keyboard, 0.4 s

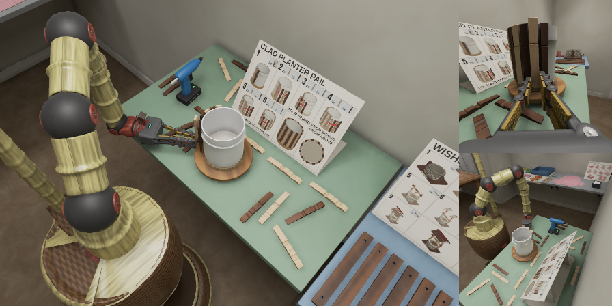R -132 928 673, 97 0 -25, -25 1 -97, 18. Base. Camera 1001, 0 83 55, 100 0 0

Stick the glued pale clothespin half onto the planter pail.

> d5 f3 s4 k1 q1 l1 x2
